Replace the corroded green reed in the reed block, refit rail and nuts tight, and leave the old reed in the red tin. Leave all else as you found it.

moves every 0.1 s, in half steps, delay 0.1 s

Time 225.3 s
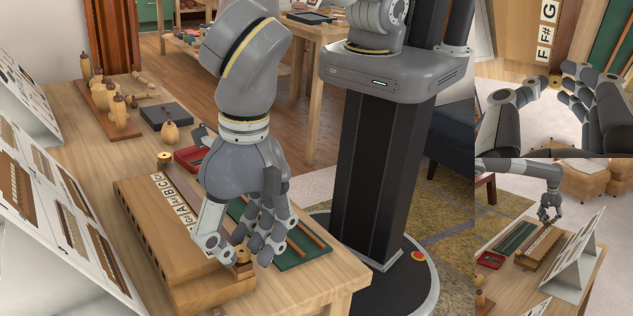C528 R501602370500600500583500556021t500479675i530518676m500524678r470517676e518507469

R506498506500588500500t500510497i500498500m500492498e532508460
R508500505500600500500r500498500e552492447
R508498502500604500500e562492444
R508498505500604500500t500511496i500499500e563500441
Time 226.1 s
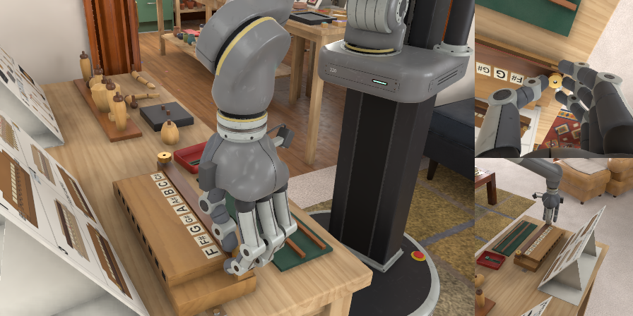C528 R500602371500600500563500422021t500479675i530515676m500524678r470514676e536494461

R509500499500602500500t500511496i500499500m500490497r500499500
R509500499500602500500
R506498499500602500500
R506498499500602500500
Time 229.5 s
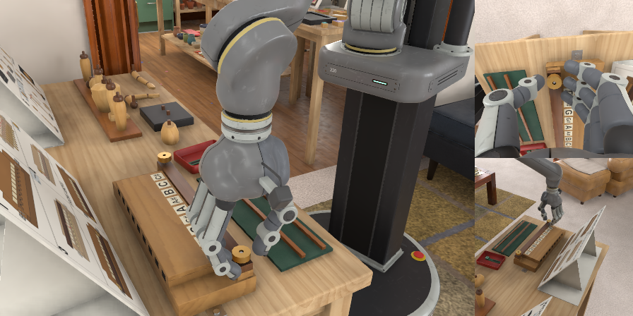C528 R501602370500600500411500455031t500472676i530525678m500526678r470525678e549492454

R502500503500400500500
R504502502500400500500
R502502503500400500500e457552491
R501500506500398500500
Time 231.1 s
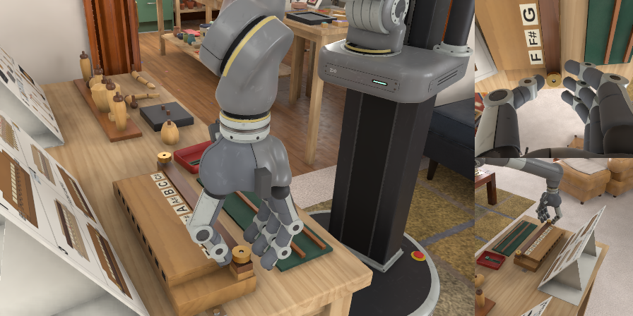C528 R501602370500600500589500546031t500472676i530526678m500526678r470526678e524501466

R503500501500458500500
R505500501498488501500
R505500501
hold
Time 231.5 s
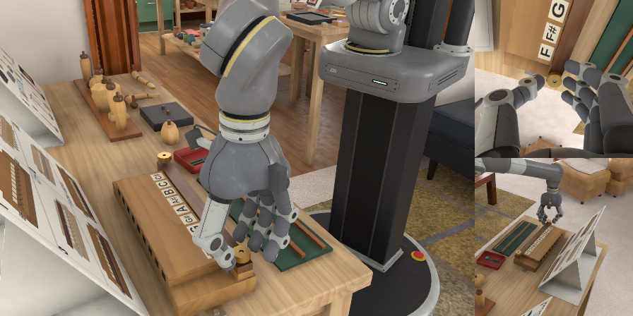C528 R501602370500600500572500569031t500472676i530526678m500526678r470526678e518507469

R502500503500502500500t500505500i500496500m500494500r500496500
R503500505500504500500
R503498505500504500500t500505500i500496500m500494500r500496500
R502500503500504500500t500501500i500501500m500498499r500501500
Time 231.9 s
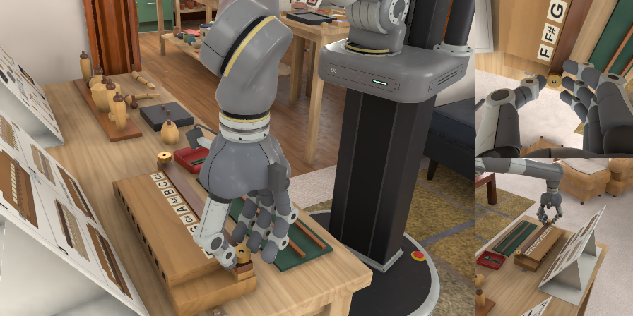C528 R501602370500600500573500568024t500475676i530522678m500523679r470523678e518507469

R502500503500506500500t500505498i500499499m500496498r500499499
R502500503500510500500t500510496i500496499m500493497r500496499
R502500503500522500500t500513495i500494498m500492497r500494498
R502500503500544500500t500511496e506540471
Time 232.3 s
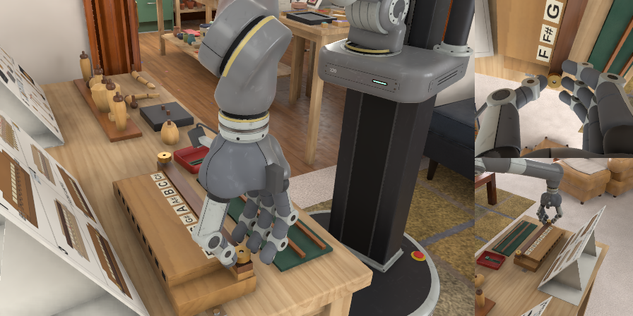C528 R501602370500600500578500563022t500478675i530520677m500523678r470520677e518507469

R505500504500566500500t500511496i500497499m500490497e512530469
R506500506500584500500i500498500m500489497r500498500e533506462
R505498504500596500500e550494451
R507498503500604500500e559494446
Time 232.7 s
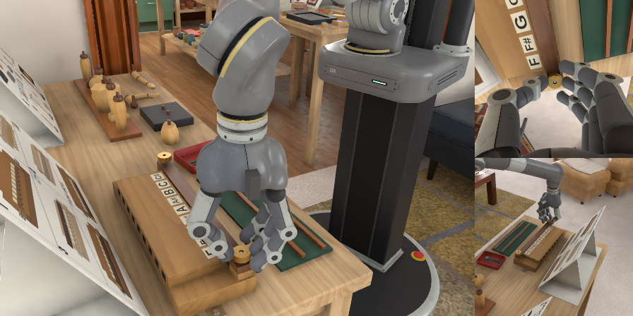C528 R501602370500600500599500512021t500479675i530516676m500523678r470516676e521504468

R507500503498606501500i500499500e564498443
R507498503498602501500m500488497e552510447
R507498503500600500500
R505498501500602500500
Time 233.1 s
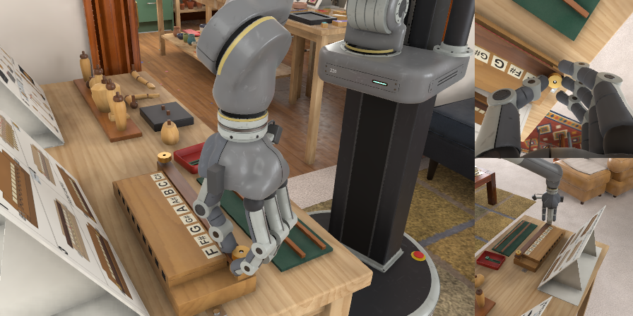C528 R501602371500600500578500437021t500479675i530515676m500523679r470516676e534495462

R505498501500602500500r500499500
R505500501500600500500
R505500501500600500500
R505500501500600500500
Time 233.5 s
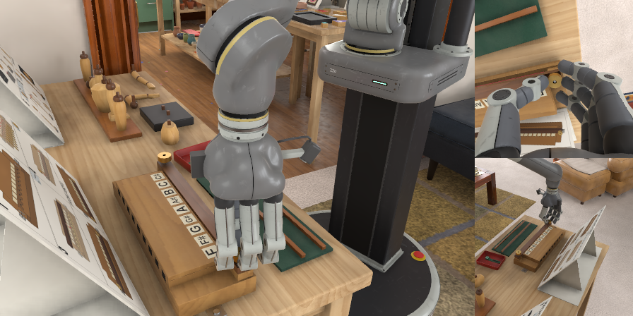C528 R501602371501600500511500401021t500479675i530515676m500523679r470515676e539493459

R504500500501600502500
R503500501501600502500
R503500501498602501500
R503500501498602501500
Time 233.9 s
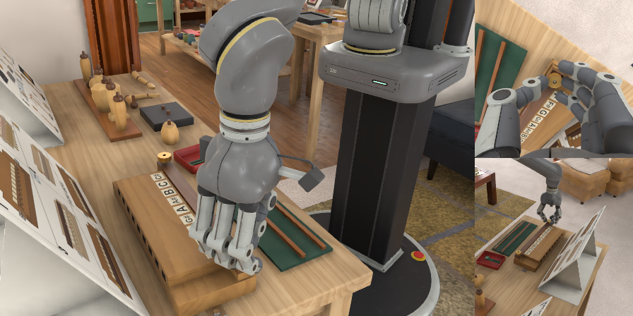C528 R501602371500600500438501422020t500479675i530515676m500523679r470515676e544492457

R503500501500604500500
R501500502500606500500i500499500m500488496
R501500502500606500500
R502500503501606502500
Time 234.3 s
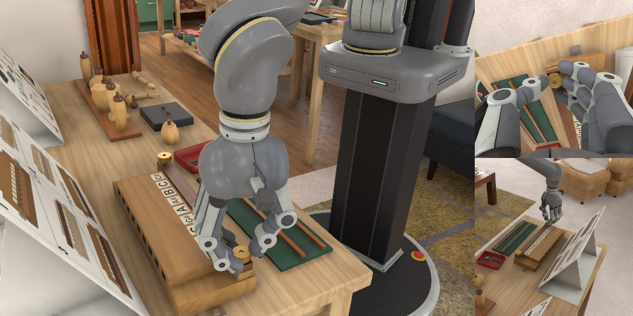C528 R501601370501600500400501492020t500479675i530515676m500523679r470515676e549492454

R502500503501606502500
R502500503499606503500t500510497m500487496
R502500503498604501500
R502500503500576500500
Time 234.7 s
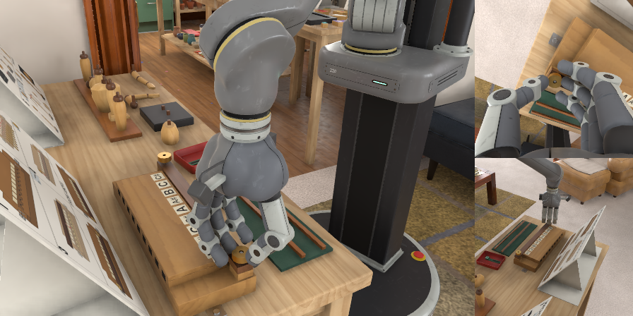C528 R501601370500600500426500567020t500480675i530514676m500523679r470515676e555493451

R502500503500534500500
Rt500508497
Rt500507498i500501500m500489496
Rt500506499r500501501
R503500505501498502500t500503499m500495498
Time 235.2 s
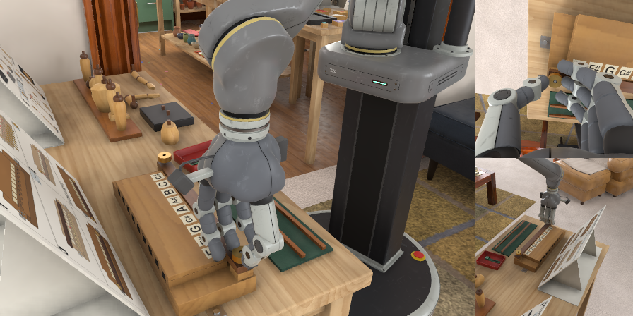C528 R501601370500600499445501583020t500480675i530514676m500523679r470515676e557493450

R503500505501494502500t500500499i500499500m500500501r500500499
R502502503500474500500t500499499i500501500m500502500r500501499
R502502503500442500500t500498500i500503500m500503500r500503500
R501500506500420500500t500496500i500505500m500504499r500505500
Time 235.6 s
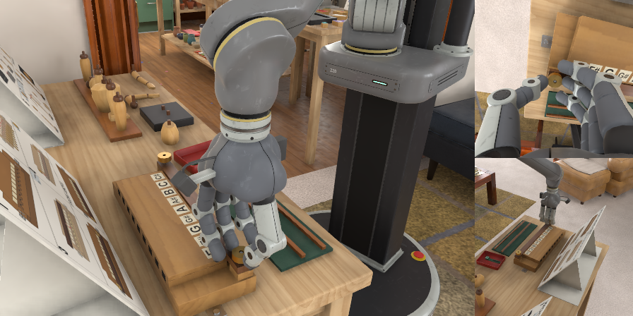C528 R501601370500600500437500578023t500478675i530515676m500525680r470515676e557493450

R503500505500408500500
R502500503500402500500t500497500i500503500m500502500r500503500
R502500503500400500500t500498500i500505501m500499500r500504501
R503500505498402501500t500498501i500505502r500505502
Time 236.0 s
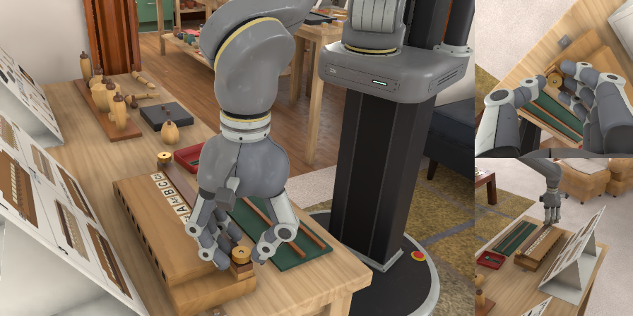C528 R501601370500600500402500520030t500474675i530519676m500528679r470520676e552493452

R503500505498402501500i500505502
R502502503500402500500m500499499r500503501
R499502503500400500500t500499500
R501502506498398504500i500501500
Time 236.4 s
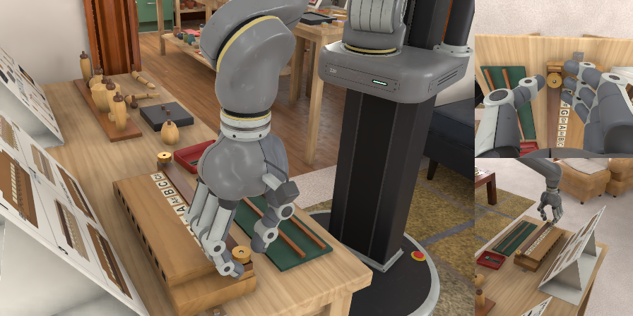C528 R501601370500600500415500447031t500473676i530525678m500527679r470525677e548492455

R504504507490394506500i500501500e457520514
R504502507488420507500
R500500504495466503500
hold
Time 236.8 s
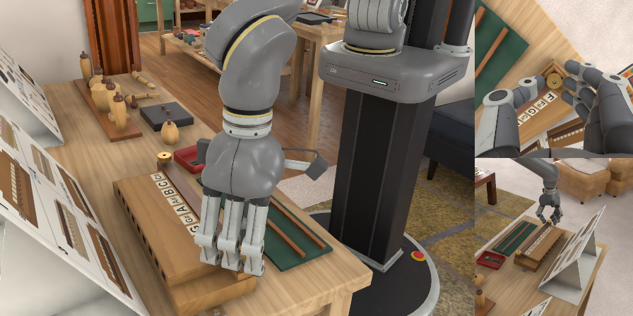C528 R501602371498600493473493404031t500472676i530526678m500526678r470525678e542488461

R503502501500500500500
hold
hold
R504500502
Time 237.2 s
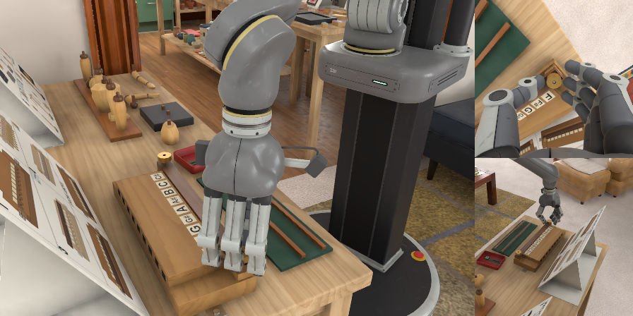C528 R501602371498600493476493403031t500472676i530526678m500526678r470525678e542489461

Rt500505500i500495500m500495500r500496500
R504500502500502500500
R505500504500506500500t500505500i500495500m500495500
R505502504500508500500t500505500i500495500m500501500r500496500
